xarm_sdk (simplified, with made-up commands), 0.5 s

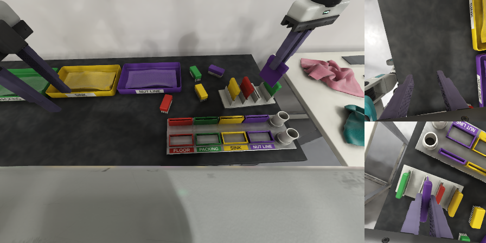R 527 -327 187, 0 0 -100, -33 94 0, 15. L 347 311 221, 0 0 -100, 100 1 0, 50. Base. Head 0 60. Camera 137 0 465, 50 0 -87, 0 -100 0
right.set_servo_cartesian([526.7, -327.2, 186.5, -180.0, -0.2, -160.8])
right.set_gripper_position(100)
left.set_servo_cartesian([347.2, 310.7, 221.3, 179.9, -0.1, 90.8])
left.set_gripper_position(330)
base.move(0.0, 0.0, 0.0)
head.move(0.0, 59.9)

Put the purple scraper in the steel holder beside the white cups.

right.set_servo_cartesian([496.9, -318.4, 188.5, -180.4, -0.2, -142.6])
right.set_gripper_position(0)
left.set_servo_cartesian([347.3, 310.9, 221.4, 179.9, -0.1, 90.8])
